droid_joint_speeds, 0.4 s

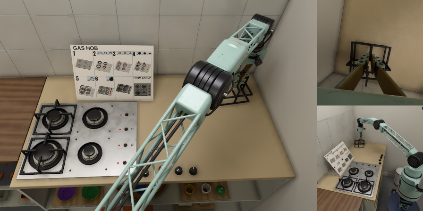R joints 38 65 34 0 81 -47, 875 -671 114, -1 0 -100, -16 99 0, 7. Torso joints 101. Camera 30 -201 1005, 61 -4 -79, -3 -100 3

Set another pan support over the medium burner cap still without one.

[-0.07, -0.36, 0.74, 0.01, -0.39, 0.07, 1.00, 0.000]
